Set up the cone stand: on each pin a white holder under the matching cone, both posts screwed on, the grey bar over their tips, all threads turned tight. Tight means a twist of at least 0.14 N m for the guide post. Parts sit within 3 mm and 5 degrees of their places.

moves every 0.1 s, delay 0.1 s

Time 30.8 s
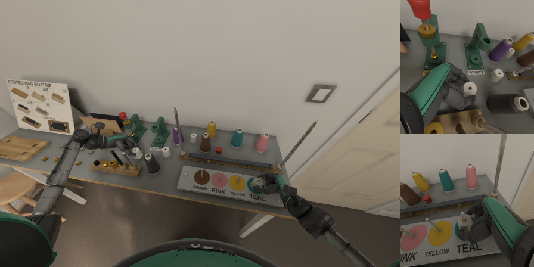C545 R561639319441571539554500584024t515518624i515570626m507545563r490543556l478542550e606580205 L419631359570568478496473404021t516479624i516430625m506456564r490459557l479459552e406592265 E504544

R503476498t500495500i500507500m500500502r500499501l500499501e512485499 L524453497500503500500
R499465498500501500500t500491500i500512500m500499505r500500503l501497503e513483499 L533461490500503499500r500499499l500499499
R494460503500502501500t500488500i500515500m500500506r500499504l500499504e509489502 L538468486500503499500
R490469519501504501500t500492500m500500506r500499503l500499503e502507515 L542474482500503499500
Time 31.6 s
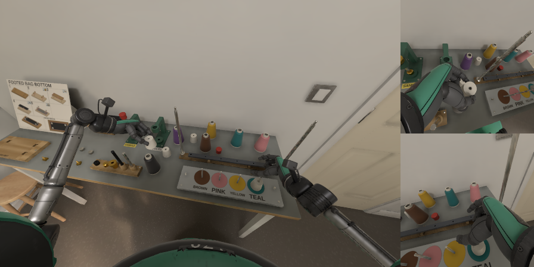C545 R557620335443568546563499578045t515506625i515587626m506544573r490540563l479539558e605587218 L450603348568568472488473405021t516479624i516430625m506455563r490458556l478458551e408595260 E504544

R501492548502508502500m500500501r500500502e480525540 L549500480500503499500
R501493548502508502500e480520542 L549505480500503499500
R502493548502509502500e478517541 L549509482500503499500
R501494548502509502500e473516540 L548514484500503500500
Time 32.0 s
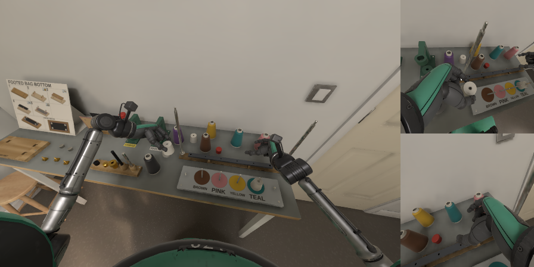C545 R557616356447565555572500569045t515506625i515587626m506543574r490540565l479539559e596596236 L471604340566568469484473405021t516479624i516430625m506455563r490458556l478458551e414599257 E504544

R499498546502510502500e471513538 L547517485500503500500
R497504538502508502500 L546518485500503500500
R495509528502505501500 L545518486500503499500
R497508515 L537516488
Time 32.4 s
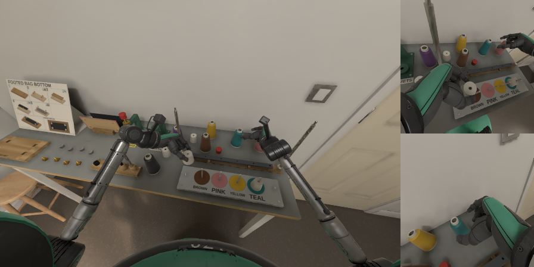C545 R557616374452562562579500561045t515506625i515587626m506543574r490540565l479539559e585600250 L491611333565568466480472406021t516479624i516430625m506455563r490458556l478458551e422603255 E504544

L526513491500501500500
L514507495
hold
hold
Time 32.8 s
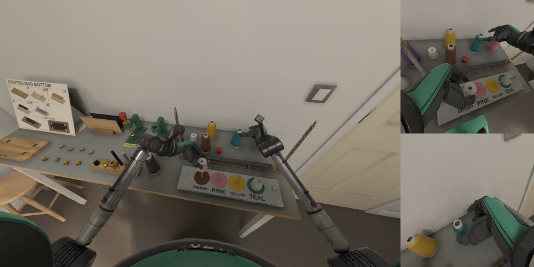C545 R556618377453561563580500560045t515506625i515587626m506543574r490540565l479539559e584601251 L501616331565568465478472406021t516479624i516430625m506455563r490458556l478458551e425604254 E504544

hold
hold
hold
hold
L499502500
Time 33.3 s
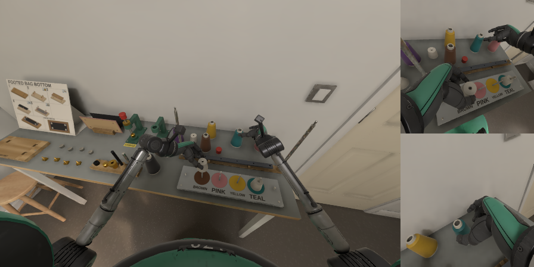C545 R556618376453561563580500560045t515506625i515587626m506543574r490540565l479539559e584601251 L501616331565568465478472406021t516479624i516430625m506455563r490458556l478458551e425604254 E504544

L498505500
L499506500
L500505500
L500505500
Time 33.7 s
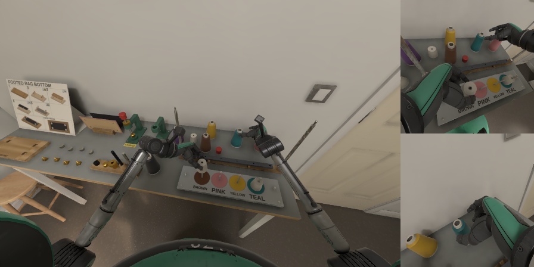C545 R556618376453561563580500560045t515506625i515587626m506543574r490540565l479539559e584601251 L500618331565568465478472406021t516479624i516430625m506455563r490458556l478458551e425604253 E504544

L500506500
L500505500
hold
hold
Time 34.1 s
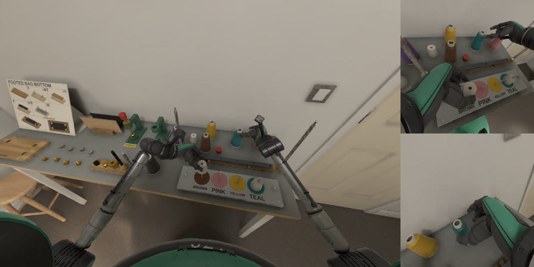C545 R556618376453561563580500560045t515506625i515587626m506543574r490540565l479539559e584601251 L500620331565568465478472406021t516479624i516430625m506455563r490458556l478458551e425604253 E504544

R496506504 L500511500
R493513509t500504500i500496500 L500522499
R492517511 L500527499
R492516511i500496500 L500526500
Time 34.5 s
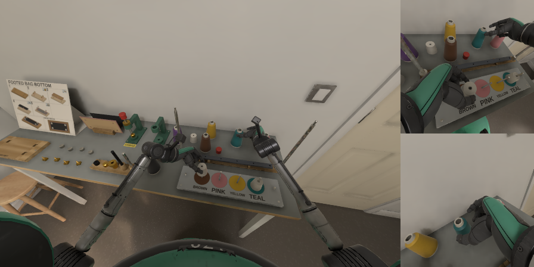C545 R554622379453561563580500560042t515508625i515585626m506543574r490540565l479539559e582601252 L500626331565568465478472406021t516479624i516430625m506455563r490458556l478458551e425605252 E504544

R493514510t500503500i500496500 L500523500
R494511508t500503500i500495500 L500517500
R496506504t500503500i500495500 L500513500
Rt500503500i500495500 L500511500
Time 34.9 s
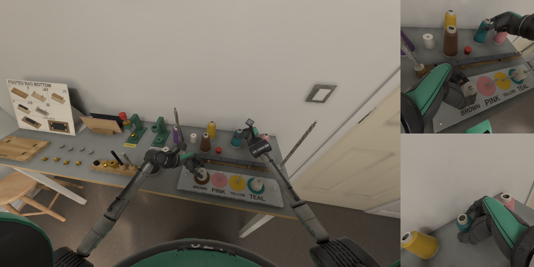C545 R551627383453561563580500560035t515512625i515579626m506543574r490540565l479539559e577602256 L500636331565568465478472406021t516479624i516430625m506455563r490458556l478458551e425605249 E504544

R500500500t500504500i500495500 L500506500
Rt500504500i500494500
Rt500504500i500494500
Rt500504500i500499500
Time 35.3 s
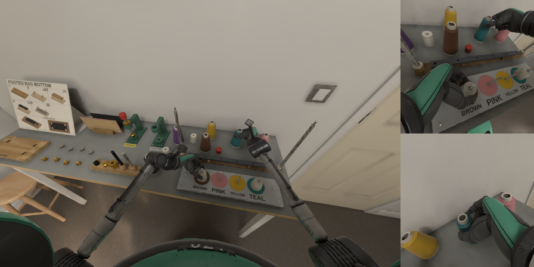C545 R551627383453561563580500560029t515515625i515575626m506543574r490540565l479539559e577602256 L500637331565568465478472406021t516479624i516430625m506455563r490458556l478458551e425605249 E504544

Rt500502499i500496499
Rt501508499i501489498m500500498r500501499l500500499
Rt501514498i502482496m500500497r500500497l500500497
Rt501517497i502482496m500500497l501500497
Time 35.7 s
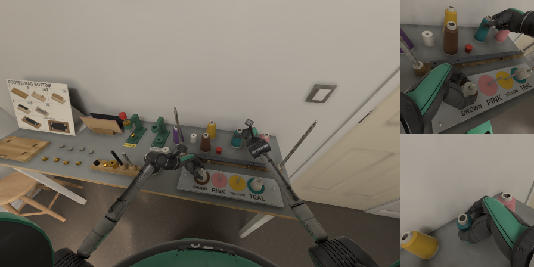C545 R551627383453561563580500560027t515516624i515573625m506543573r490540565l479539559e577602256 L500637331565568465478472406021t516479624i516430625m506455563r490458556l478458551e425605249 E504544

Rt501519497i502482496m500500497r500500497
Rm500500497r500500497l501501498
Rm500500497l500500498
Rm500500497r500500497l500500498
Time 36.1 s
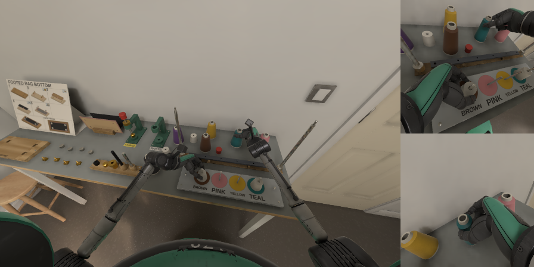C545 R551627383453561563580500560026t515517624i515572625m506543569r490540561l479540555e577602256 L500637331565568465478472406021t516479624i516430625m506455563r490458556l478458551e425605249 E504544

R500498499m500500497l500500498 Lt501488498i501513497
R501489496500498500500 Lt500496499i500504499
R502478490500496500500m500500497r500501498l500501498 L499499500t500501500i500499500
R504470480500493500500e530492487 L499498500t500501500i500499500
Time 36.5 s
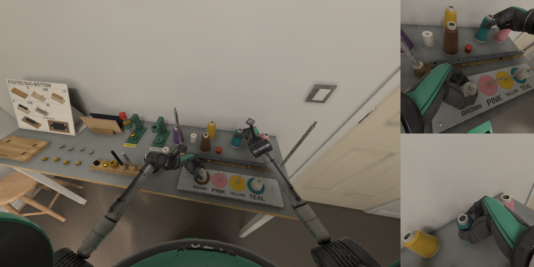C545 R552624381452561563579500561026t515517624i514572625m506543566r491540559l479540553e578602255 L500637331565568465478472406023t515480624i516430625m506455563r490458556l478458551e426605249 E504544

R507468470500490500500e540488480 L499495500t500501500i500498500
R509470462500488500500m500501499r499501499l500501499e546482473 L498485501t500502500i500498500
R510474458500486500500 L497474502501499500500t500505500i500494500m500500502r500501502l500501501
R510477456500486500500 L500467501502495500500t500510500i500489500m500501506r500503503l500500503
